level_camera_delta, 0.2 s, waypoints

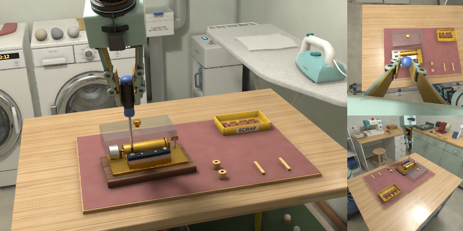R -121 406 1032, 1 94 35, 100 -3 3, 30. Camera 652, -1 41 91, 100 3 0

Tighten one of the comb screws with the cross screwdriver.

R499505501500502500470
